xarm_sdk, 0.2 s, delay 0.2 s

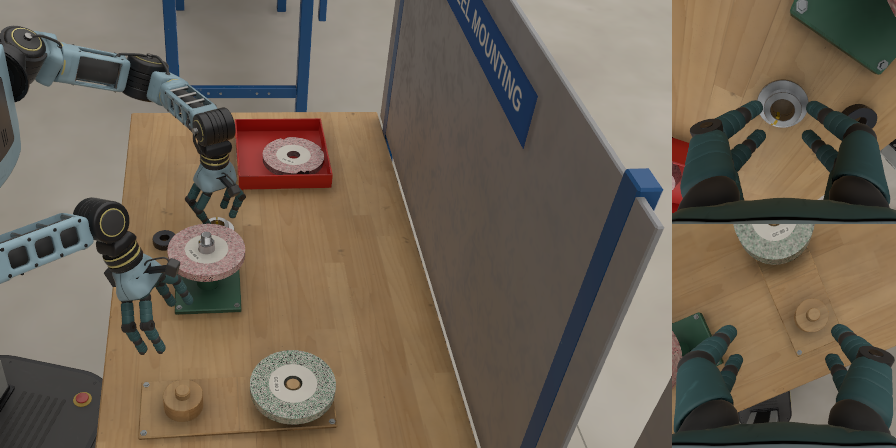R 531 -213 147, 43 -4 -90, -8 -100 0, 98, tips 19 -57 131, 19 57 131, -19 57 131, -19 -57 131. L 494 194 56, 0 0 -100, -70 -71 0, 44, tips 19 31 131, 19 -30 131, -19 -29 131, -19 29 131. Base. Camera 917 -1114 1199, -9 76 -65, 98 19 8
right.set_servo_cartesian([530.8, -212.8, 146.8, 179.9, -25.6, -4.6])
right.set_gripper_position(748)
right.move_thumb(18.6, -57.0, 131.0)
right.move_index(18.6, 57.5, 130.8)
right.move_middle(-18.6, 57.1, 130.6)
right.move_ring(-18.6, -57.2, 130.8)
left.set_servo_cartesian([494.2, 193.7, 55.5, 179.9, 0.0, -44.4])
left.set_gripper_position(338)
left.move_thumb(18.7, 30.8, 130.8)
left.move_index(18.6, -29.8, 130.9)
left.move_middle(-18.6, -29.1, 130.7)
left.move_ring(-18.6, 29.3, 130.8)
base.move(0.0, 0.0, 0.0)

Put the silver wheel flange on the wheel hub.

right.set_servo_cartesian([530.8, -212.7, 146.9, 179.9, -25.6, -4.6])
right.set_gripper_position(746)
right.move_ring(-18.6, -57.5, 130.7)
left.set_servo_cartesian([494.3, 194.9, 22.6, 180.0, 0.0, -44.4])
left.set_gripper_position(379)
left.move_thumb(18.7, 32.4, 131.1)
left.move_index(18.6, -33.3, 131.0)
left.move_middle(-18.6, -32.8, 130.9)
left.move_ring(-18.6, 33.0, 131.0)
base.move(0.0, -0.2, 0.0)
